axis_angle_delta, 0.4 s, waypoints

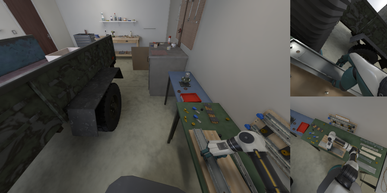R 350 -312 72, 0 0 -100, -12 99 0, 49, tips 13 15 125, 25 78 126, 7 81 126, -10 43 56, -22 41 51. Base. Camera 75 11 698, 75 16 -64, 20 -98 0

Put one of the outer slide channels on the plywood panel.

position: 0.0 0.0 -2.8; rotation: -0.18 0.22 -0.96 0.2; gripper: 3.4; thumb: 0.7 4.4 -1.6; index: -0.3 -2.3 -0.6; middle: -0.1 -2.3 -0.8; ring: 0.0 -0.1 0.0; little: 0.1 0.0 0.1
base: 0.0 0.0 0.1
